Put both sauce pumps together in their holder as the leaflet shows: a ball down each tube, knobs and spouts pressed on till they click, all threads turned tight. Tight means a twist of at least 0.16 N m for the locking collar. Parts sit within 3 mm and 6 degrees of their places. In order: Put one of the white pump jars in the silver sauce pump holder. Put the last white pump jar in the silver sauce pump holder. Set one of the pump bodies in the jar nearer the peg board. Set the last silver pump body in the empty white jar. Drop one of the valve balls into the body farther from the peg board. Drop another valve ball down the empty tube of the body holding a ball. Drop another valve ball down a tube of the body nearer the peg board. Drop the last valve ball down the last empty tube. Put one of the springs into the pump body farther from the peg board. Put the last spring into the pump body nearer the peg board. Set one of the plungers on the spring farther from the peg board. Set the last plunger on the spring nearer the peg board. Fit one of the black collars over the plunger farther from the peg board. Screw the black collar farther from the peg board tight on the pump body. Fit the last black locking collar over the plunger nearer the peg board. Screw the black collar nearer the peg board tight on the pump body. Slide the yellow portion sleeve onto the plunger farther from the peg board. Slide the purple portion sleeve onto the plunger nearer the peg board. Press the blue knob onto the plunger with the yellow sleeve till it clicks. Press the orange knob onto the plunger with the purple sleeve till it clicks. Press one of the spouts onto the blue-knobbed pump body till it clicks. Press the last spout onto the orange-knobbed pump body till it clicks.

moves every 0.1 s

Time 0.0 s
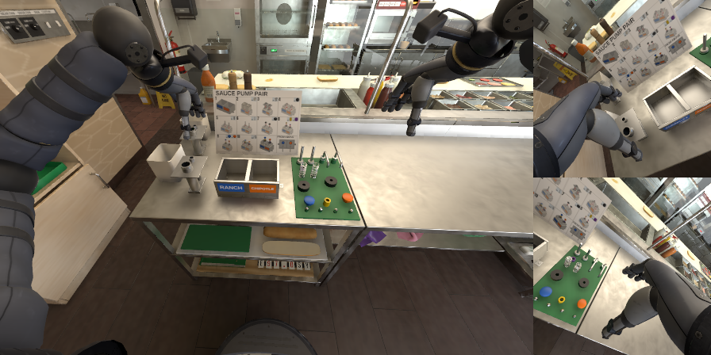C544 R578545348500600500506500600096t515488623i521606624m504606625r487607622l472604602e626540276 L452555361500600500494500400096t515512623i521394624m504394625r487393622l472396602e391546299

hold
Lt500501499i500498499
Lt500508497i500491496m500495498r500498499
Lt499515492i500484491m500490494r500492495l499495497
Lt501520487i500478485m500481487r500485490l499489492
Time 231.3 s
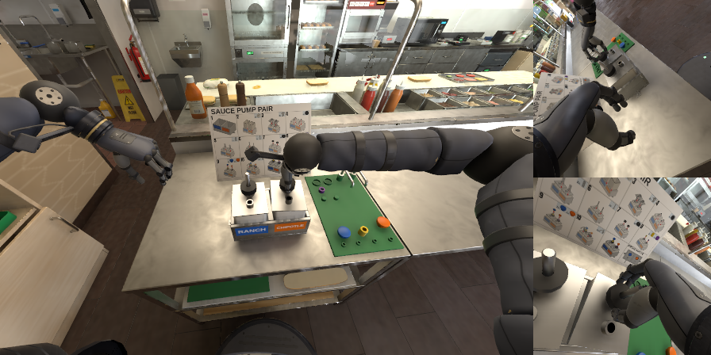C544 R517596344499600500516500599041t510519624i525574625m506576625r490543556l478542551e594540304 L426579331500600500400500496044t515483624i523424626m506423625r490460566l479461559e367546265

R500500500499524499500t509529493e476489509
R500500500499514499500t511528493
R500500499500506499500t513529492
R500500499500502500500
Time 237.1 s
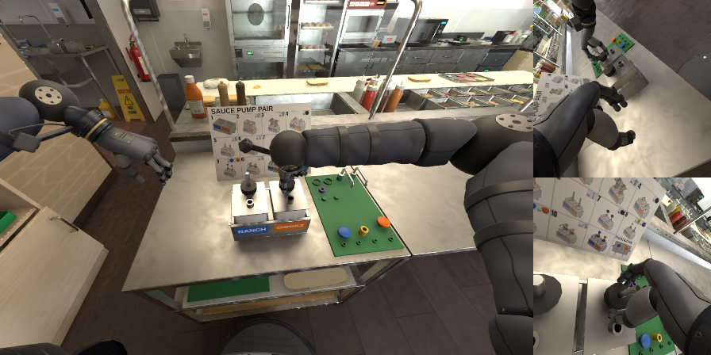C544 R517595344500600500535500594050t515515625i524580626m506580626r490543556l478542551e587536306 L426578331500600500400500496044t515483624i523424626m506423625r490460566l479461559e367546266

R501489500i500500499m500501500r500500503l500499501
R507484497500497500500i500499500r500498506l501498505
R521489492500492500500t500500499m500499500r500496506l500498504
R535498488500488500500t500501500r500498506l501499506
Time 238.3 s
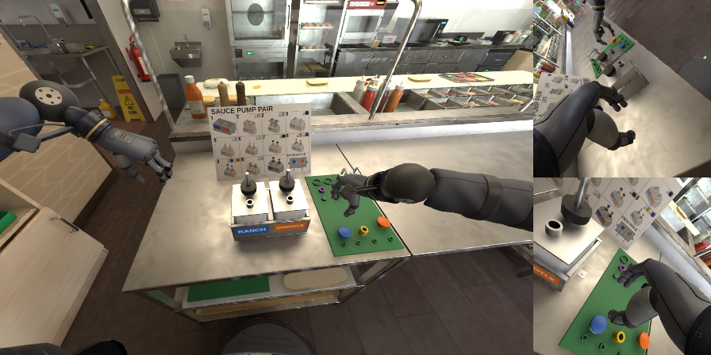C544 R560605329500600500481500598051t515514625i524580626m506580626r490540566l478539559e633546263 L426578331500600500400500496044t515483624i523424626m506423625r490460566l479461559e367546265

R544520484500484500500
R542521485500485500500
R534524489500488500500
R523525493500491500500
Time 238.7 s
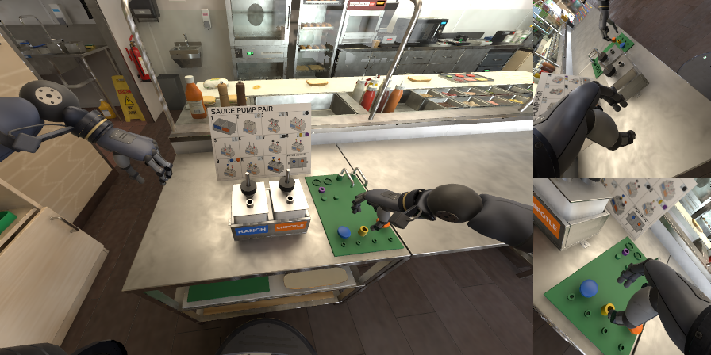C544 R577615323500600500460500592051t515514625i524580626m506580626r490540566l478539559e639550242 L426578331500600500400500496044t515483624i523424626m506423625r490460566l479461559e367546266

R511523496500495499500
R504517499
R501509500
R500502499500500500500
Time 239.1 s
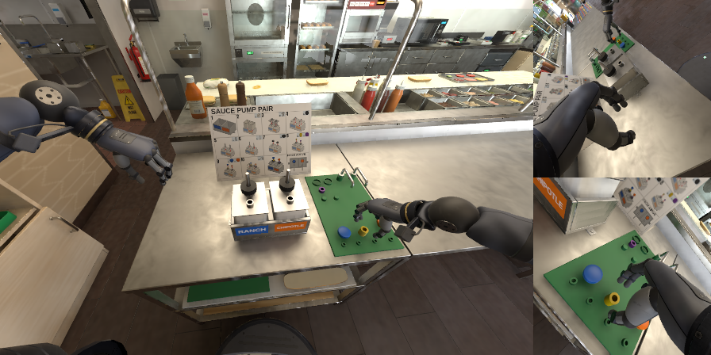C544 R581622322500600500456500590051t515514625i524580626m506580626r490540566l478539559e639551240 L426578331500600500400500496044t515483624i523424626m506423625r490460566l479461559e367546265

hold
hold
R500500501t500505500i500495500m500494500
R500502501
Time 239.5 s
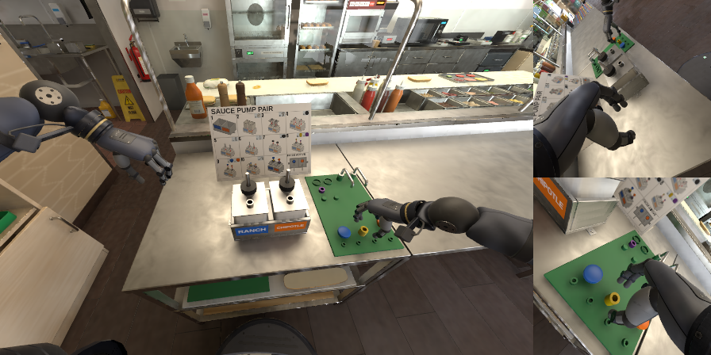C544 R581622322500600500456500590046t515516625i524578626m506577626r490540566l478539559e639551240 L426578331500600500400500496044t515483624i523424626m506423625r490460566l479461559e367546265

R501508500t500505500i500495500m500494500
R501513500t500504500i500495500m500496500
R500514500t500501500i500498500m500498500
R500512500t500508498i499495499m500495498r500500499l501500499
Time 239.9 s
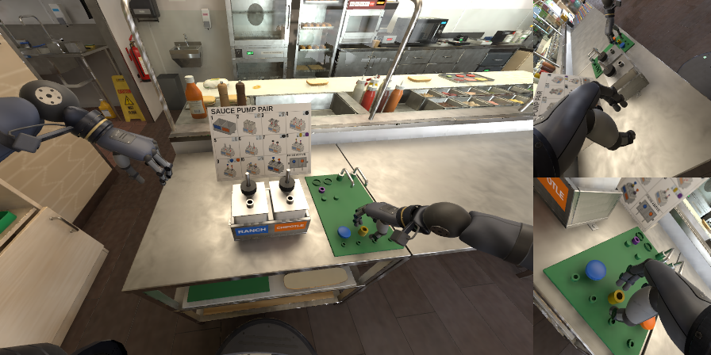C544 R581627322500600500456500590037t515520625i524573626m506572626r490540566l478539559e639552241 L426578331500600500400500496044t515483624i523424626m506423625r490460566l479461559e367546265

R500508499t500502500i500498500m500499500r500501500l501500500
R500503499t500507499i499495499m500496499r500500499
Rt500498501i500501501m500502501r500500501
Ri500501500m500501500
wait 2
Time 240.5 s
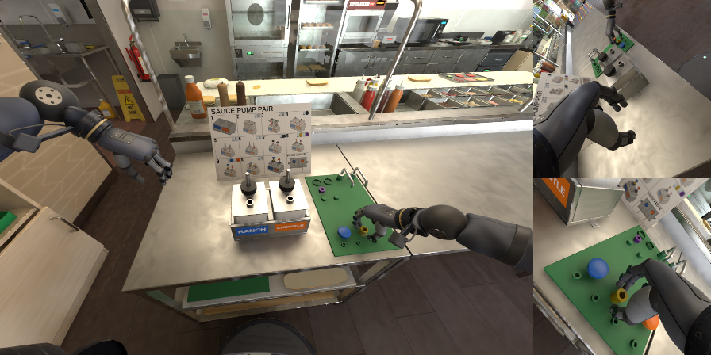C544 R581629321500600500456500590033t515522625i524571625m506571625r490540566l479539559e639552242 L426578331500600500400500496044t515483624i523424626m506423625r490460566l479461559e367546265

R500500501
hold
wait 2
R500500500t500510500i500492500m500492500
Rt500512500i500488500m500488500
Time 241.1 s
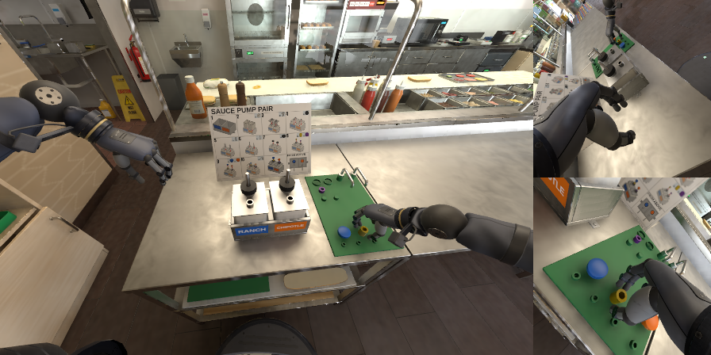C544 R581629322500600500456500590031t515524625i524570625m506570625r490540566l479539559e639552242 L426578331500600500400500496044t515483624i523424626m506423625r490460566l479461559e367546265

Rt500503499i500499500m500499500
Rt500508498i500497499m500497499r500500498l500500499
Rt501512496i499496498m500496497r500500497l500500497
Rt501515496i499493498m500492497
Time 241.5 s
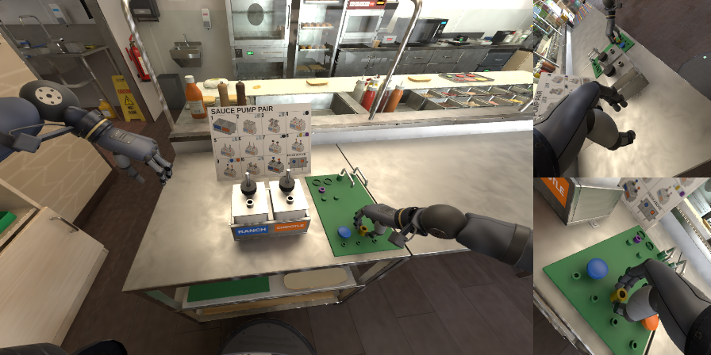C544 R581629322500600500456500590017t515532624i524564625m506565625r490540565l479539558e639552242 L426578331500600500400500496044t515483624i523424626m506423625r490460566l479461559e367546265

Rr500500497
Rr500500497l501500498
R499495500l501501498
R497486500r500500497l500501498
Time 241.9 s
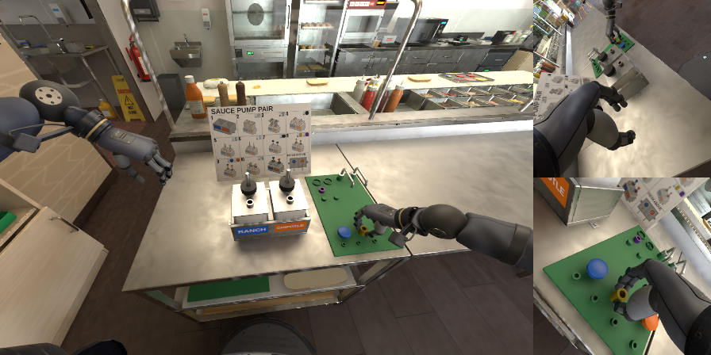C544 R581628322500600500456500590016t516533624i523563625m507564625r490540561l479540555e639552242 L426578331500600500400500496044t515483624i523424626m506423625r490460566l479461559e367546265

R490477502r500500497l500500498
R478470505e499493513
R467468507r500501497l500500498e497491524
R461469508e493491531
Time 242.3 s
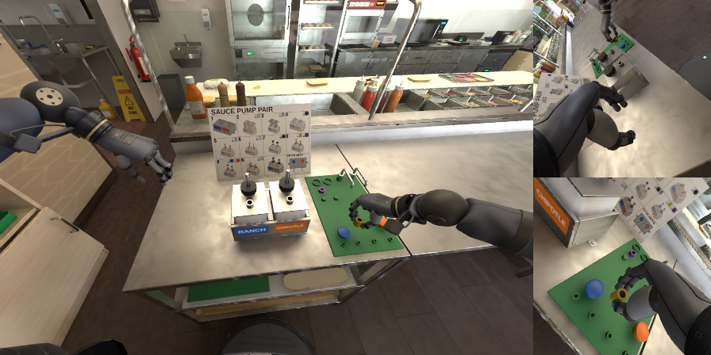C544 R572617324500600500456500590016t516533624i523563625m507564625r490540558l479540553e638550247 L426579331500600500400500496044t515483624i523424626m506423625r490460566l479461559e367546266

R459470508e490489536
R459470508r499501499l500501499
R459470508
R458470508
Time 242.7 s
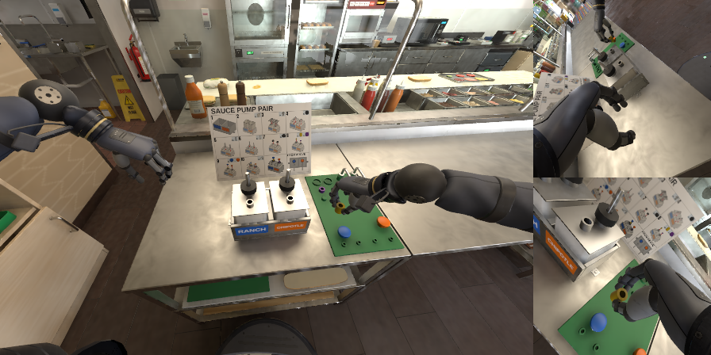C544 R554602327500600500456500590016t516533624i523563625m507564625r490541557l478541552e633544264 L426578331500600500400500496044t515483624i523424626m506423625r490460566l479461559e367546265

R458470508r500502499l500501499
R459470508e475479537
R459470508e472477535
R459469508e470477532
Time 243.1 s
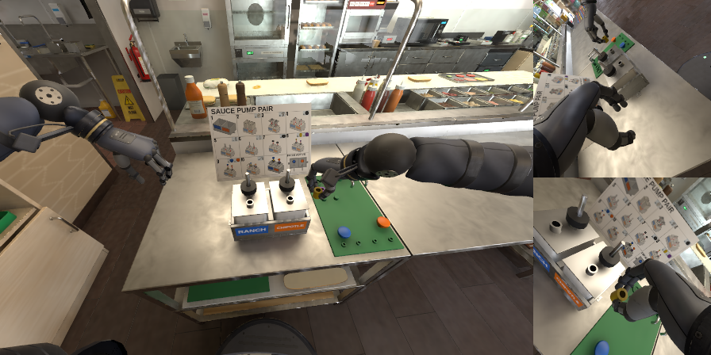C544 R535589331500600500456500590016t516533624i523563625m507564625r490543556l478542551e622535280 L426578331500600500400500496044t515483624i523424626m506423625r490460566l479461559e367546265

R458470508
R457472509
R456475509
R455479509e459482524
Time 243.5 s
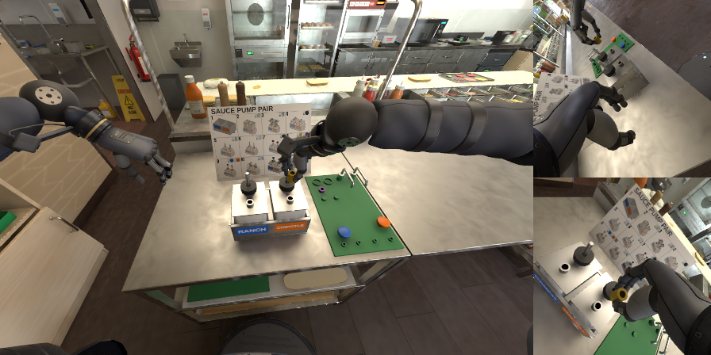C544 R516577335501600500456501590016t516533624i523563625m507564625r490543556l478542551e606527293 L426578331500600500400500496044t515483624i523424626m506423625r490460566l479461559e367546265

R453482509e457483522
R452483509e455486520
R455488509e457490516
R460497508e462495513
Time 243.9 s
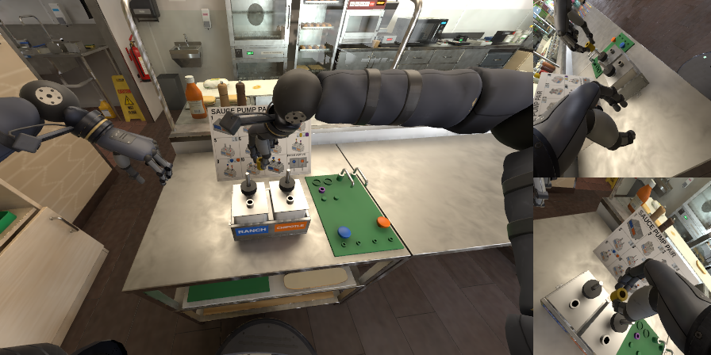C544 R495570339501600500456501590016t516533624i523563625m507564625r490543556l478542551e586520302 L426578331500600500400500496044t515483624i523424626m506423625r490460566l479461559e368546265

R471506505
R486514503
R497513501
R501506500
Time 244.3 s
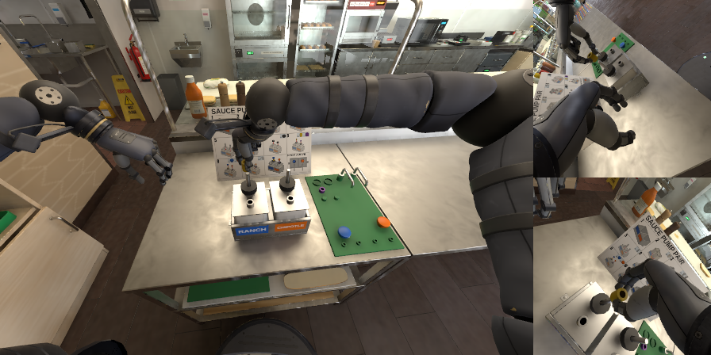C544 R487574341501600500456501590016t516533624i523563625m507564625r490543556l478542551e578522306 L426578331500600500400500496044t515483624i523424626m506423625r490460566l479461559e368546265

hold
hold
hold
hold
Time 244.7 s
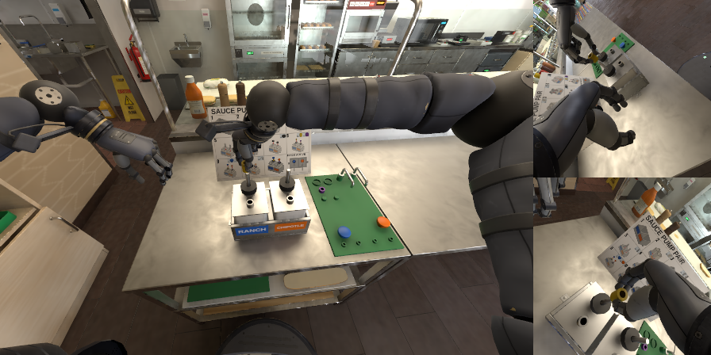C544 R487575341500600500456500590016t516533624i523563625m507564625r490543556l478542551e579522306 L426578331500600500400500496044t515483624i523424626m506423625r490460566l479461559e368546265

R501501499501500501500
R502503498502500502500
R501506498502500502500
R500508498
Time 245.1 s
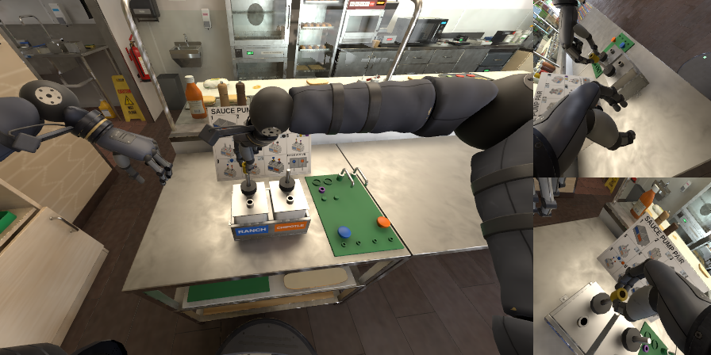C544 R487576340498600502456497590016t516533624i523563625m507564625r490543556l478542551e580523306 L426578331500600500400500496044t515483624i523424626m506423625r490460566l479461559e367546265

R500511499501500501500
R500515500
R501521500
R500524500
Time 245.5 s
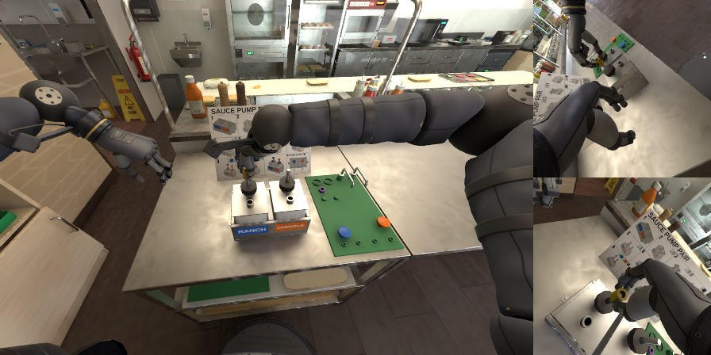C544 R488583340497600503456496590016t516533624i523563625m507564625r490543556l478542551e580527307 L426578331500600500400500496044t515483624i523424626m506423625r490460566l479461559e368546265

R500521500e498508503
R500516500
R500508499
R500502499
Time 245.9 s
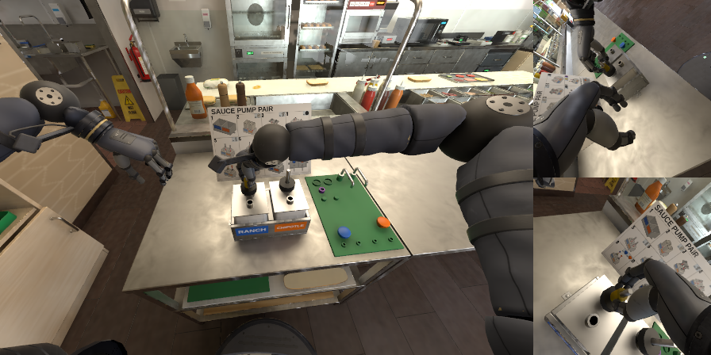C544 R487590340497600503456496590016t516533624i523563625m507564625r490543556l478542551e580530308 L426579331500600500400500496044t515483624i523424626m506423625r490460566l479461559e368546265

hold
hold
Rt500506498i500498499m500497499
R500499500t500501500i500499500m500499500
Rt500498500i500502500m500502500
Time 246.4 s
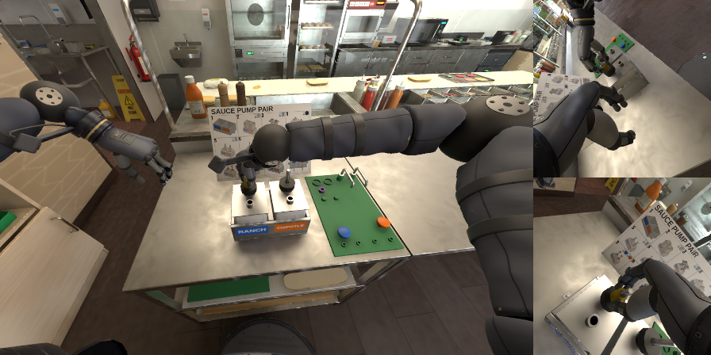C544 R487590340497600503456496590017t515532624i524563625m507565625r490543556l478542551e580530308 L426579331500600500400500496044t515483624i523424626m506423625r490460566l479461559e367546265

Rt500497500i500503500m500503500
R500499500t500496500i500504500m500504500
Rt500493500i500506500m500505500r500499502l500499501
Rr500497503l501497503
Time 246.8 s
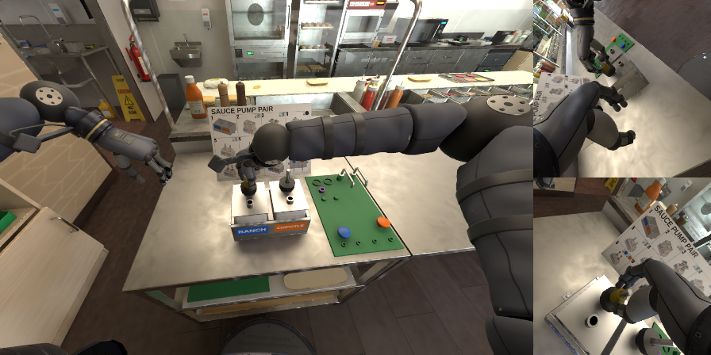C544 R487590340497600503456496590025t515528624i524568625m507569625r490543556l478542551e580530308 L426579331500600500400500496044t515483624i523424626m506423625r490460566l479461559e367546265

R501498500t500495500r500499505l500499504
R501490500r500499503l501498504
R502481500500499500500r500501505l501499506
R510474504500496499500r500499505
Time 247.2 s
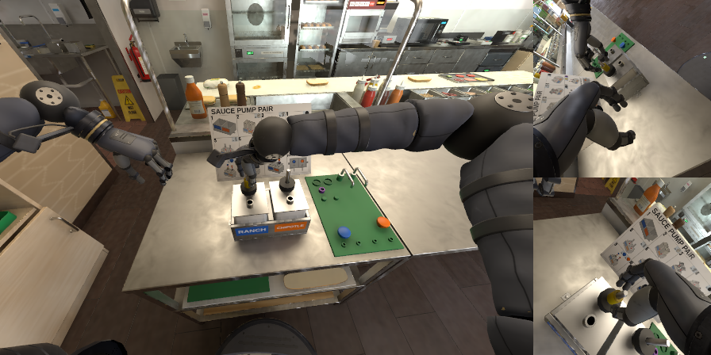C544 R488585340497600503455496589033t515523624i524571625m507571625r490541561l479539556e581528307 L426579331500600500400500496044t515483624i523424626m506423625r490460566l479461559e367546265

R521470508500493499500r500499505
R534479514499488500500
R544490518499485500500e542508483
R548497520499484500500e540512482
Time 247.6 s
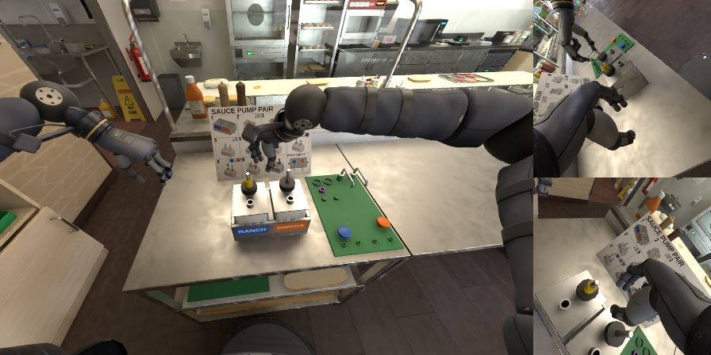C544 R501576346498600502441497581033t515523624i524571625m507571625r490540566l479539559e595528301 L426579331500600500400500496044t515483624i523424626m506423625r490460566l479461559e368546265

R547500519500483499500e534516484
R543512517500484499500e528521487
R539524516500485499500
R538531516500486499500
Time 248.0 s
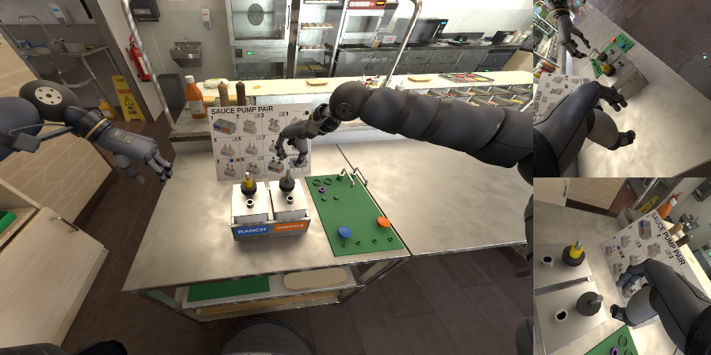C544 R521581354498600501423498564033t515523624i524571625m507571625r490540566l479539559e608536295 L426578331500600500400500496044t515483624i523424626m506423625r490460566l479461559e367546266

R537533516500487500500
R536533515500487500500
R535533514500487499500
R535533514500487499500
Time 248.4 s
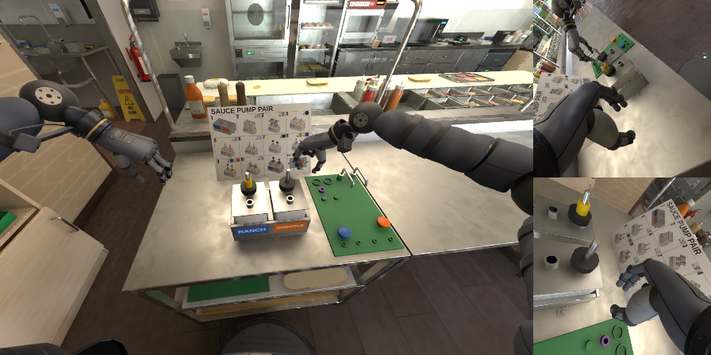C544 R537596360499600500412499547033t515523624i524571625m507571625r490540566l479539559e613548292 L426578331500600500400500496044t515483624i523424626m506423625r490460566l479461559e367546265

R535534514500487499500e500519500
R535534515500487499500
R534533514500488499500
R526533510500491499500
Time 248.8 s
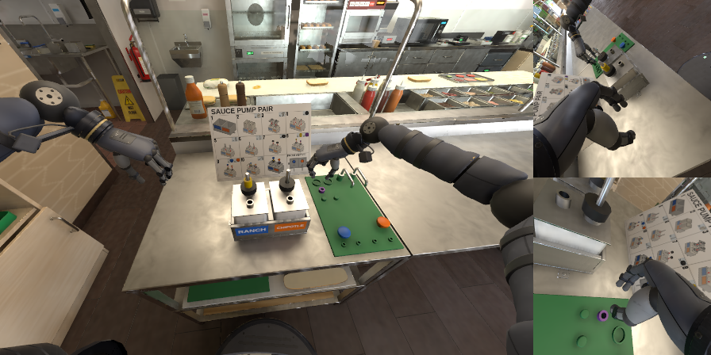C544 R552611367499600499405500530033t515523624i524571625m507571625r490540566l479539559e612558292 L426579331500600500400500496044t515483624i523424626m506423625r490460566l479461559e367546265

R517531507501493499500
R509526504
R504519502500499500500
R501510500
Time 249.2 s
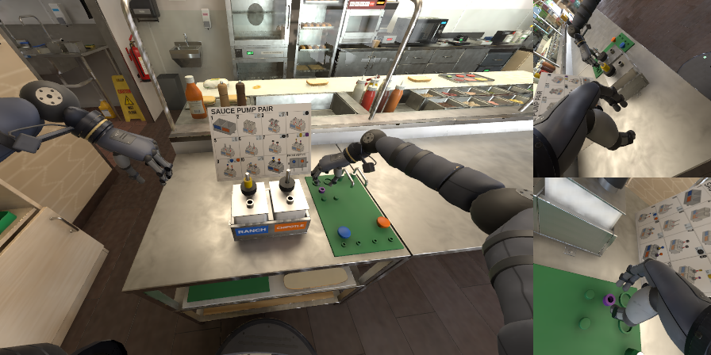C544 R557623369500600500403500524033t515523624i524571625m507571625r490540566l479539559e609564293 L426579331500600500400500496044t515483624i523424626m506423625r490460566l479461559e367546265

hold
hold
hold
hold
R500508500
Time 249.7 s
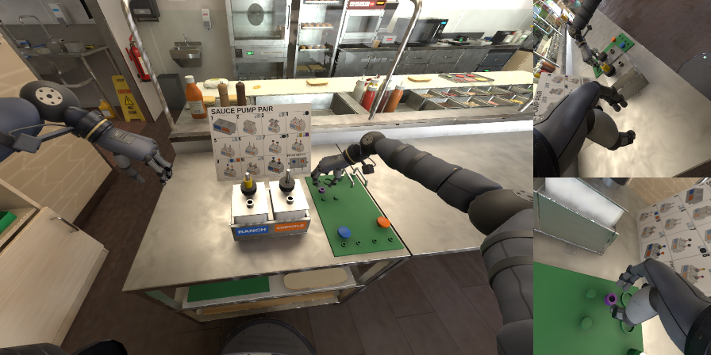C544 R557623369500600500403500524033t515523624i524571625m507571625r490540566l479539559e609564293 L426579331500600500400500496044t515483624i523424626m506423625r490460566l479461559e367546265

R500515500e498505500
R500517499e498504501
R500515500
R500509500
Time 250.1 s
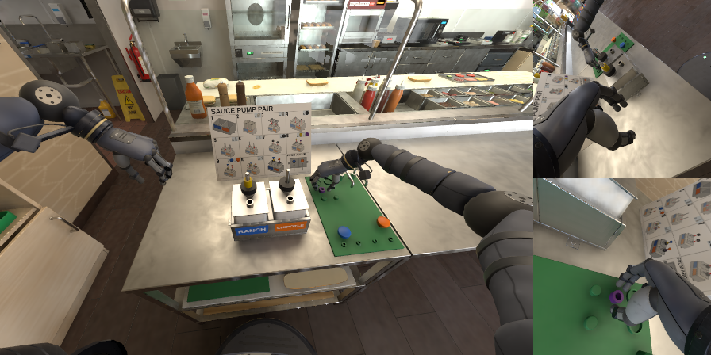C544 R558630368500600500403500524033t515523624i524571625m507571625r490540566l479539559e608566294 L426578331500600500400500496044t515483624i523424626m506423625r490460566l479461559e367546265

hold
hold
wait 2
R500500500t500507500i500493500m500492500
Rt500511500i500490500m500488500
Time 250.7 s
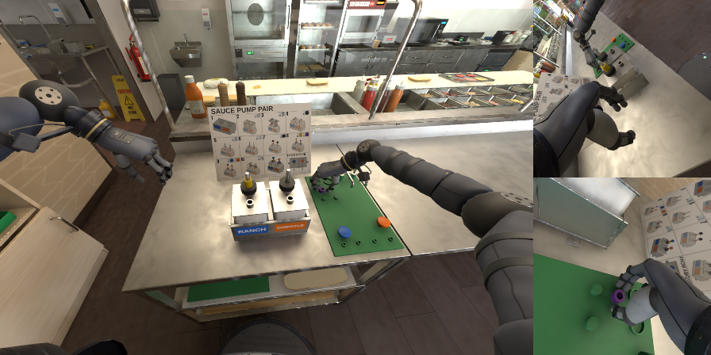C544 R557631369500600500403500524027t515526624i524568625m507568625r490540566l479539559e608567294 L426578331500600500400500496044t515483624i523424626m506423625r490460566l479461559e367546265

Ri500490500
Rt500502499i499500500m499499499
Rt500506498i499500499m499499498r500500498l500501498
Rt501512496i499498498m499496497r500500497l500500497
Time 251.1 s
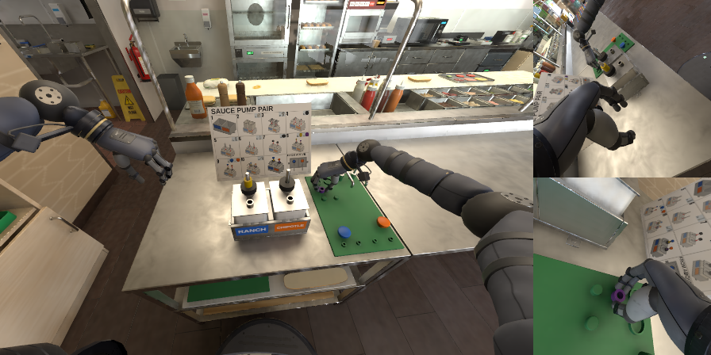C544 R557631369500600500403500524018t515531624i523564625m506564625r490540565l479539558e608567294 L426578331500600500400500496044t515483624i523424626m506423625r490460566l479461559e367546265

R500495499i500495499l501500497
R499487499m500494498r500500497l501500497
R494477497i499494499r500500497
R487468492500502500500m500493498l500500498
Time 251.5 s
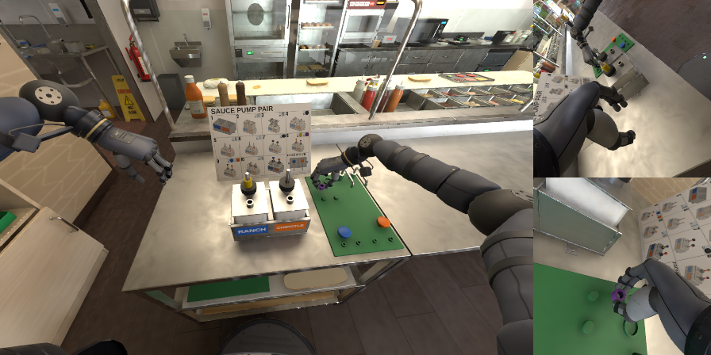C544 R555623367500600500403500524016t515532623i524563625m506563625r490540561l479539555e609564293 L426578331500600500400500496044t515483624i523424626m506423625r490460566l479461559e367546265

R481462488500503500500t500510497r500500497l500500498
R476461485500503500500t500511497l500501498e507478498
R474462484500503500500e505476499
R473462484500503500500r500501498l500501498
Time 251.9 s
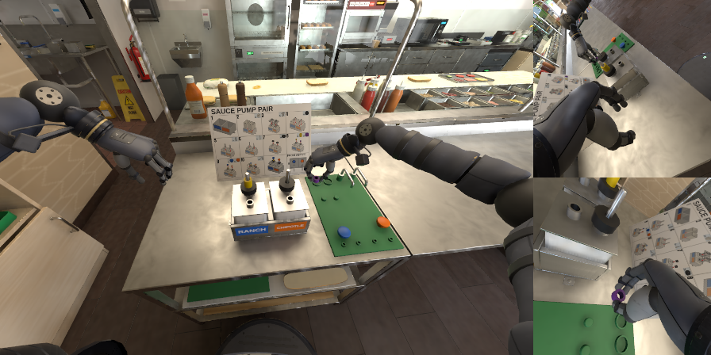C544 R545606361500600500404500529016t515532623i523563625m506563625r490540559l479540553e613555292 L426579331500600500400500496044t515483624i523424626m506423625r490460566l479461559e367546266

R474462484499503500500
R474461484499503500500
R473461484500503500500r499501499l500501499
R473462484500503501500
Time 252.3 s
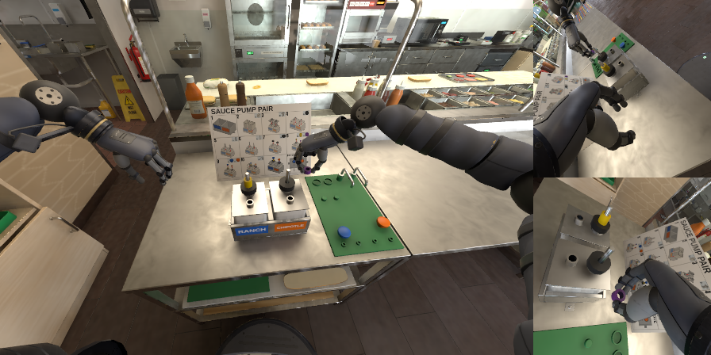C544 R533589354500600500406500533016t515532623i523563625m506563625r490541557l478541551e612547292 L426578331500600500400500496044t515483624i523424626m506423625r490460566l479461559e367546265

R473462484500503501500e494477503
R473462484499504500500r500501499
R473468484499504500500
R474479484500503500500
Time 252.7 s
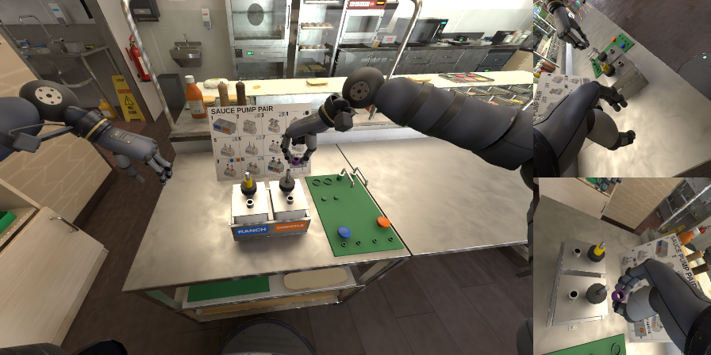C544 R521574347500600500408500539016t515532623i523563625m506563625r490542556l478541551e609537294 L426578331500600500400500496044t515483624i523424626m506423625r490460566l479461559e368546266

R480493488500502500500
R490507494
R498511498
R501507500
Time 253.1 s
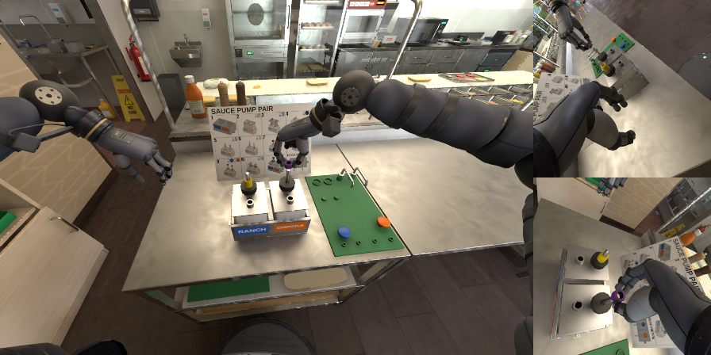C544 R517576344500600499408501540016t515532623i523563625m506563625r490542556l478541551e607536295 L426578331500600500400500496044t515483624i523424626m506423625r490460566l479461559e367546265

hold
hold
hold
R501501500500500502500
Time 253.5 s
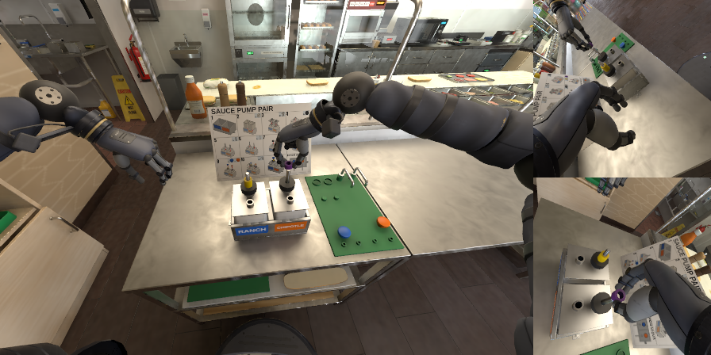C544 R517576344500600500408500540016t515532623i523563625m506563625r490542556l478541551e607537295 L426578331500600500400500496044t515483624i523424626m506423625r490460566l479461559e368546265

R502503500499500503500
R502506500498500503500
R501508500
R500512500e502503499
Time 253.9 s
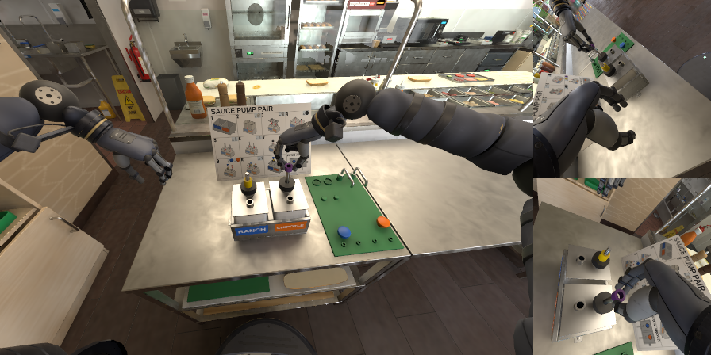C544 R517579344496600498408497540016t515532623i523563625m506563625r490542556l478541551e608539295 L426578331500600500400500496044t515483624i523424626m506423625r490460566l479461559e367546265

R500515500e502503499
R500519500
R500523499
R500521499t499510497i499494498r500501499
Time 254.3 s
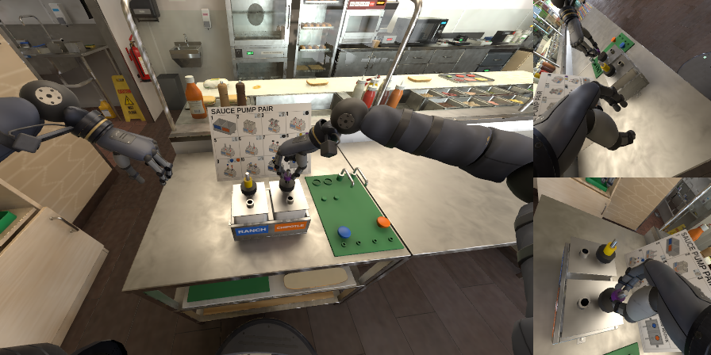C544 R517589344497600498408498540016t515532623i523563625m506563625r490542556l478541551e609542295 L426578331500600500400500496044t515483624i523424626m506423625r490460566l479461559e367546265

R500515500
R500508500
hold
R500500500
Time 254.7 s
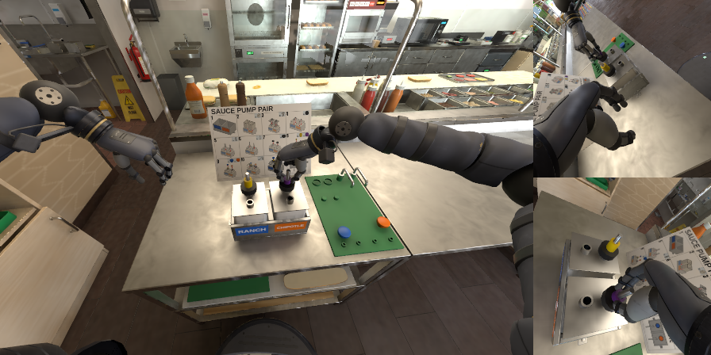C544 R517592344496600498408498540016t513532623i523563624m506563625r490543556l478541551e609544295 L426578331500600500400500496044t515483624i523424626m506423625r490460566l479461559e367546265

hold
Rt501508498i500496499m500495498
R500499500t500503500i500499500m500498500
Rt500499500i500501500m500501500
